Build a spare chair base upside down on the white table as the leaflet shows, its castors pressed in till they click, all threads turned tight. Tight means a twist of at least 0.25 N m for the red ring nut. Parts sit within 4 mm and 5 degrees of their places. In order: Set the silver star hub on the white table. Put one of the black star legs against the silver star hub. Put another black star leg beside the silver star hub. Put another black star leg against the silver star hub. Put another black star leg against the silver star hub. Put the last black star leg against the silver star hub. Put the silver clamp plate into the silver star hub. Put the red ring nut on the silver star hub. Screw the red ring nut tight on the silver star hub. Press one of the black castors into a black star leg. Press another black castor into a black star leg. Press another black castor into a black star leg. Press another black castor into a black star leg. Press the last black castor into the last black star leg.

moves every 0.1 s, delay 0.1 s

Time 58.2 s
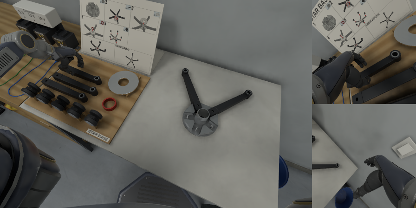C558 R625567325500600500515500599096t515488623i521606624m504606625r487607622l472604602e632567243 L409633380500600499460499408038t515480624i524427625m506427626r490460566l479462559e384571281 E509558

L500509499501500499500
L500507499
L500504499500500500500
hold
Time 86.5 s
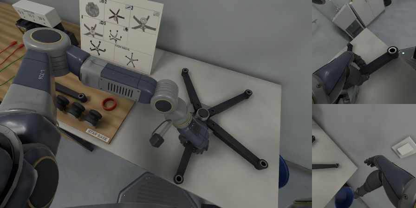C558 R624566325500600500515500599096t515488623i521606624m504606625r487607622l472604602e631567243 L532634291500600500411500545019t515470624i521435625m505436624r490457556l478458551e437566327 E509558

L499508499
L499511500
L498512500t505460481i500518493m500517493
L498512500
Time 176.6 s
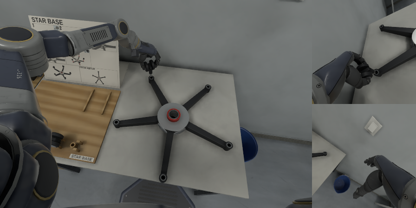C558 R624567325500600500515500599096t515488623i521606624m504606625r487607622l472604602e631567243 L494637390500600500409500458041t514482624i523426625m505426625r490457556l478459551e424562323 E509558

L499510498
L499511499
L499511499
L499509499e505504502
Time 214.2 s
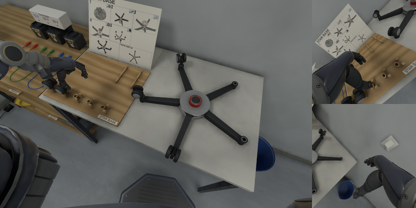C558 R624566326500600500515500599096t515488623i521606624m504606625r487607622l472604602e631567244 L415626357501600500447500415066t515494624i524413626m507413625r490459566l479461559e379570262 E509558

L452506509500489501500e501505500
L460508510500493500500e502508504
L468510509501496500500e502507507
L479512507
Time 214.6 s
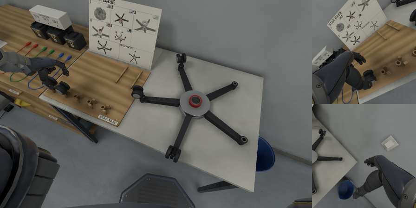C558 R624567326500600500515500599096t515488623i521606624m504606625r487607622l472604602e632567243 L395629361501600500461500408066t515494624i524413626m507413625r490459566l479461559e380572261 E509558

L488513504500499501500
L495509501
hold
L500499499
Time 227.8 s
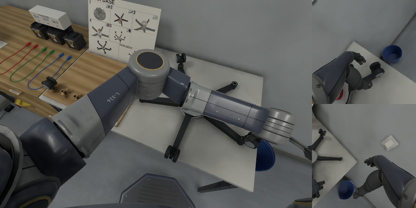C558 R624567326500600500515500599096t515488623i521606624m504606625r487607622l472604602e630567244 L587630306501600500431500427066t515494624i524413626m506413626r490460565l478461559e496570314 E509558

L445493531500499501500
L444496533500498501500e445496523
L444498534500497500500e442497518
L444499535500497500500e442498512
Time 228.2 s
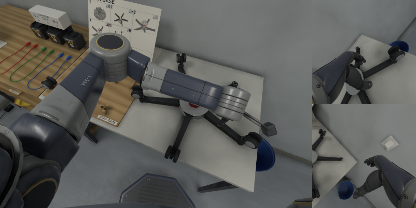C558 R624567326500600500515500599096t515488623i521606624m504606625r487607622l472604602e631567243 L563627319501600500433501426066t515494624i524413626m506413626r490460566l478461560e474568325 E509558

L444500535499497501500e441498507
L444500535500497501500e441496502
L444500534500496501500e442495497
L444499533500496500500e444497491
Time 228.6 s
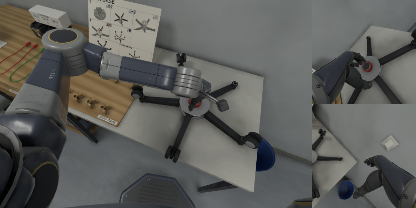C558 R624567325500600500515500599096t515488623i521606624m504606625r487607622l472604602e631567243 L539627335500600500437500422066t515494624i524413626m506413626r490460566l478461560e447566329 E509558

L444500532500497500500e446495487
L443500530500497500500e449493483
L443499528500496500500e451495479
L442499526500496500500e453495475
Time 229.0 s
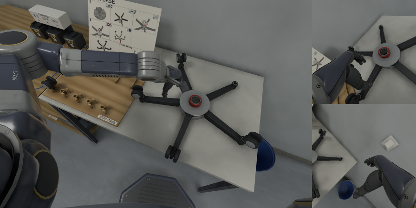C558 R624566325500600500515500599096t515488623i521606624m504606625r487607622l472604602e631567243 L514627349500600500441500419066t515494624i524413626m506413626r490460566l478461560e422564323 E509558

L441500523500496500500e458494473
L440500521500496501500e461493471
L440499519500497501500e464493469
L439499516500497500500e467492467
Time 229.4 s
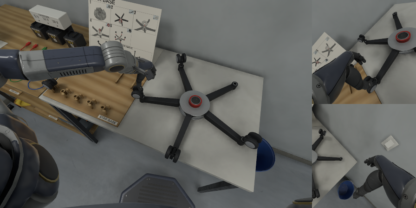C558 R624567325500600500515500599096t515488623i521606624m504606625r487607622l472604602e631568243 L488628359500600500446500416066t515494624i524413626m506413626r490460566l478461560e403562310 E509558

L438500513500496500500e470492466
L437500511500496500500e474494466
L437500509500496500500e477497466
L436499507500496500500e480500466
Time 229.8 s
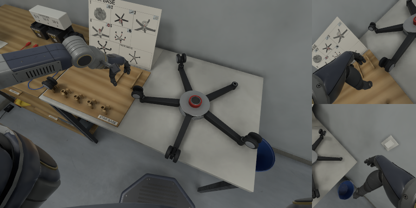C558 R624567326500600500515500599096t515488623i521606624m504606625r487607622l472604602e631568243 L460628365500600500451500413066t515494624i524413626m506413626r490460566l478461560e390559294 E509558

L435499505500497500500e483503467
L435500503500497500500e487506469
L435500502500497500500e490509472
L435500502500497501500
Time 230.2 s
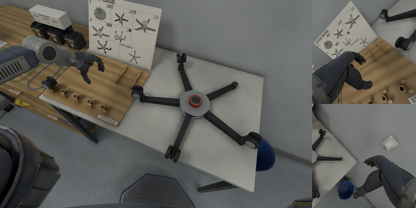C558 R624566326500600500515500599096t515488623i521606624m504606625r487607622l472604602e631567243 L431627367501600500456500410066t515494624i524413626m506413626r490460566l478461560e382559279 E509558

L435499501500497501500
L435500501500497500500e497512484
L436501502500497500500e499510491
L440502503e501510499
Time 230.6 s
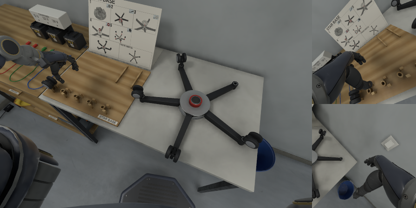C558 R624566326500600500515500599096t515488623i521606624m504606625r487607622l472604602e632567244 L402627368501600500460500408066t515494624i524413626m506413626r490460566l478461560e380565269 E509558

L446503504500499501500
L454505505500499501500
L462507505
L471509504
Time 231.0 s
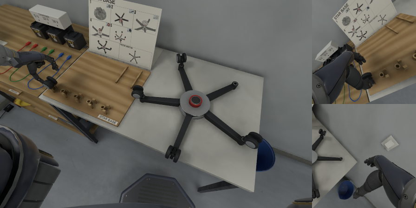C558 R624566326500600500515500599096t515488623i521606624m504606625r487607622l472604602e632567243 L380629369501600500462500407066t515494624i524413626m506413626r490460566l478461560e381570270 E509558

L480511503
L489509501
hold
hold
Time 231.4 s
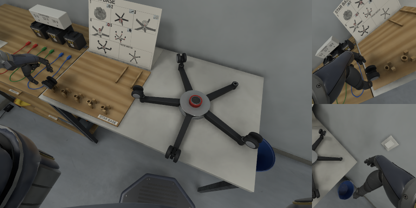C558 R624566326500600500515500599096t515488623i521606624m504606625r487607622l472604602e632567243 L372634371501600500462500407066t515494624i524413626m506413626r490460566l478461560e383574275 E509558

hold
hold
L500504500e501499503
L500510500e502503503
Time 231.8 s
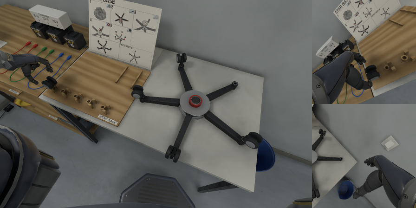C558 R624566326500600500515500599096t515488623i521606624m504606625r487607622l472604602e632567243 L372634371500600500462500407066t515494624i524413626m506413626r490460566l478461560e382574275 E509558

L500514499e503508502
L500515499e503508503
L500514499
L501512499
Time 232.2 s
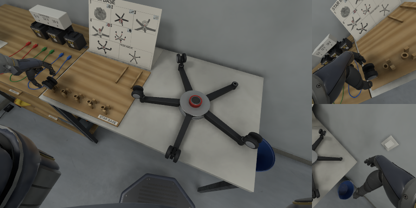C558 R624567326500600500515500599096t515488623i521606624m504606625r487607622l472604602e632567243 L372641371500600500462500407066t515494624i524413626m506413626r490460566l478461560e383576276 E509558

L501510499
L500507499
L500503499
hold
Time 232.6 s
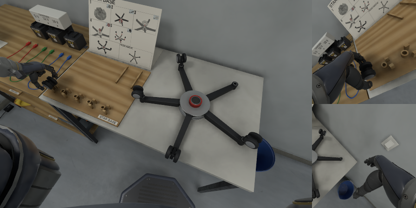C558 R624567326500600500515500599096t515488623i521606624m504606625r487607622l472604602e632568243 L372645371500600500462500407066t515494624i524413626m506413626r490460566l478461560e384579276 E509558

hold
Lt500496500i500503500m500504500
Lt500488500i500511500m500512500
Lm500512500
Lt500489500i500511500m500512500
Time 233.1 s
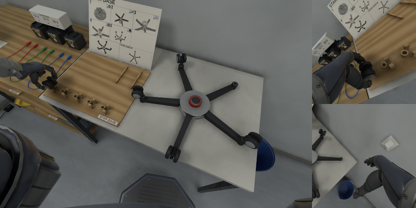C558 R624567326500600500515500599096t515488623i521606624m504606625r487607622l472604602e632567243 L372645371500600500462500407053t515487625i524419626m506420626r490460566l478461560e384579276 E509558

Lt500490500i500513500m500513500
Lt500501500i500504500m500502499
Lt501484497i499507498m500507497r500500499l501500499
Lt503467491i498512496m500513494r500500497l501500497
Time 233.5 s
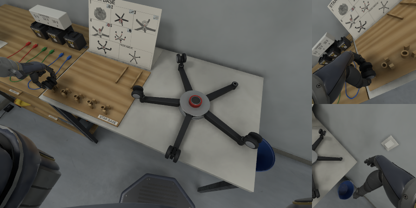C558 R624567326500600500515500599096t515488623i521606624m504606625r487607622l472604602e632567243 L372645371500600500462500407044t515485625i524426626m506426626r490460566l478461560e384579276 E509558

Lt505456484i498518494m499519492
Lt504459486i498519495r500500497
Lt504458485i497523494m499523492r500500497l501499497
hold
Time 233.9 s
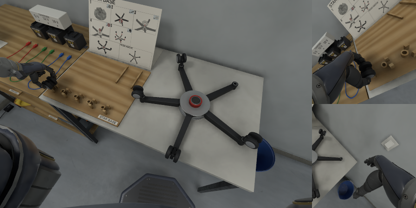C558 R624567326500600500515500599096t515488623i521606624m504606625r487607622l472604602e632567243 L372645371500600500462500407041t515482624i524426625m506426625r490460562l479461557e384579276 E509558

L500499499t504458484i498523494r500500497
L500498499r500499497l500500498
L500490499
L500480499r500499497l500500498
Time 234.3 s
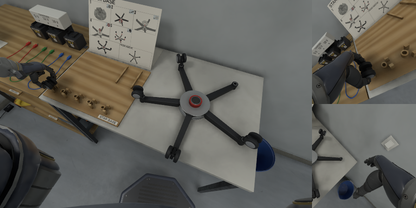C558 R624567326500600500515500599096t515488623i521606624m504606625r487607622l472604602e632567243 L372644371500600500462500407041t515482624i524426625m506426626r490459559l479460554e384579276 E509558

L501471499
L503465500500497500500e494479494
L509460501500488500500r499499499l500499499e491471489
L515460502500479500500e491465486
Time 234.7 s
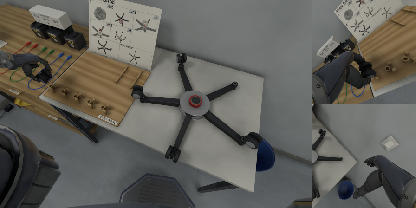C558 R624567326500600500515500599096t515488623i521606624m504606625r487607622l472604602e632567243 L373631371500600500466500406041t515482624i524426625m506426626r490459557l479460552e382573274 E509558

L520467503500474500500
L523476503500472499500
L525482504500472499500
L526486505500473500500
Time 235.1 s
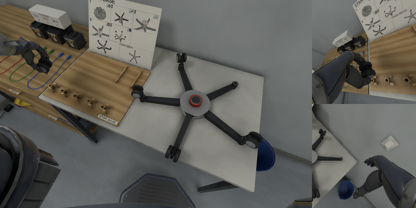C558 R624566326500600500515500599096t515488623i521606624m504606625r487607622l472604602e632567244 L382618373500600500505500400041t515482624i524426625m506426626r490458556l478459551e380556270 E509558

L528490505500473500500e510468520
L530492505500472499500e511480524
L531494505501470499500e513490530
L531496505501469500500e513502533
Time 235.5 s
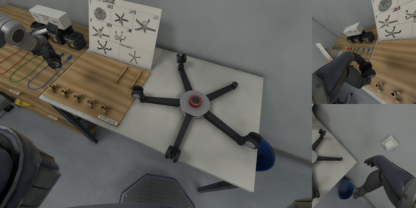C558 R624567326500600500515500599096t515488623i521606624m504606625r487607622l472604602e631567243 L394614376500600499545499411041t515482624i524426625m506426626r490458556l478459551e383543277 E509558

L531497506500469500500e516509538
L532499506500469500500e521510542
L533500506500469500500e527508544
L533500506500470500500e532505543
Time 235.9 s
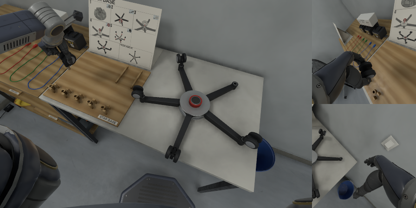C558 R624567326500600500515500599096t515488623i521606624m504606625r487607622l472604602e632568243 L408614379499600500581501441041t515482624i524426625m506426626r490458556l478459551e390545293 E509558

L533502505499470499500e536507542
L533503505499470499500e539509539
L533505506500475500500
L530507505500482500500
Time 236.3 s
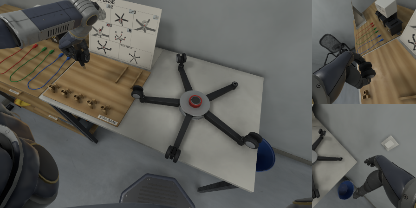C558 R624567325500600500515500599096t515488623i521606624m504606625r487607622l472604602e631567243 L423615382500600500598500482041t515482624i524426625m506426626r490458556l478459551e405547310 E509558

L523509503500489500500
L515511502500495500500
L508509501
hold
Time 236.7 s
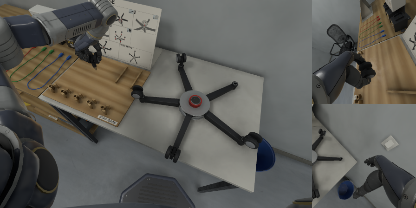C558 R624567325500600500515500599096t515488623i521606624m504606625r487607622l472604602e631567243 L432619384500600500600500497041t515482624i524426625m506426626r490458556l478459551e415552319 E509558

hold
hold
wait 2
B500500495
B501500487
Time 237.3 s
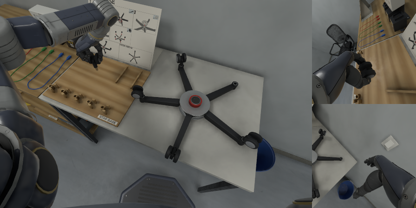C558 R624567325500600500515500599096t515488623i521606624m504606625r487607622l472604602e631567243 L432620384500600500600500496041t515482624i524426625m506426626r490458556l478459551e416553319 E509558

B502501478
B503502469
B503502460
B504501453
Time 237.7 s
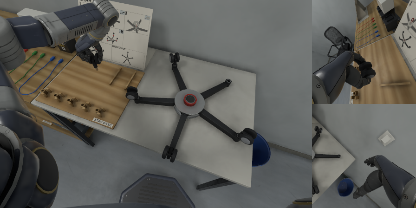C558 R624567325500600500515500599096t515488623i521606624m504606625r487607622l472604602e631567243 L432620384500600500600500496041t515482624i524426625m506426626r490458556l478459551e416553319 E509558

B505502446
B505502439
B505502433
B506502429
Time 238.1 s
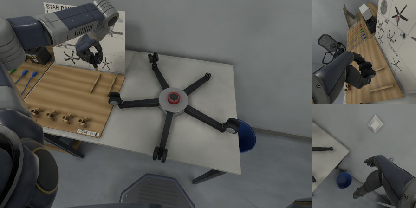C558 R624567325500600500515500599096t515488623i521606624m504606625r487607622l472604602e631567243 L432620384500600500600500496041t515482624i524426625m506426626r490458556l478459551e416553319 E509558

L500499498 B506503425
B506503422
B507503421
B507503421
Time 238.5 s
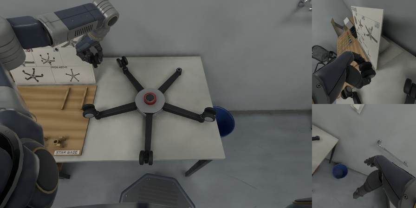C558 R624566325500600500515500599096t515488623i521606624m504606625r487607622l472604602e632567239 L433620384500600500600500496041t515482624i524426625m506426626r490458556l478459551e419553322 E509558

B507503421
B507502423
B506502426
B505502429
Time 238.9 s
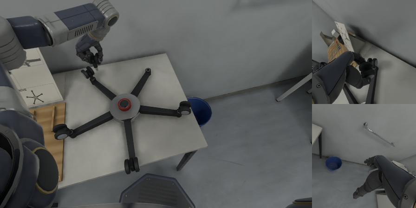C558 R624566325500600500515500599096t515488623i521606624m504606625r487607622l472604602e631567243 L433620384500600500600500496041t515482624i524426625m506426626r490458556l478459551e416553319 E509558

B505502434
B505502440
B505502446
B504502453
